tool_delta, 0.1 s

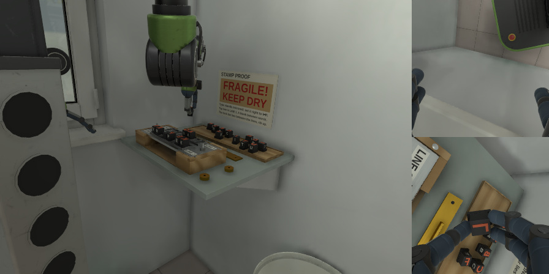R -52 183 919, 4 85 53, 14 -53 84, 19, tips 0 -18 146, 12 18 147, -12 18 147. L -419 257 696, 24 94 25, -65 34 -67, 126, tips 0 75 145, 12 -74 147, -12 -74 147. Base. Camera 309, 1 31 95, 100 -4 0

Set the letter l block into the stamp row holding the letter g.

R503486492503507447485t500504498i500495498m500496499 L500500500 B500500500
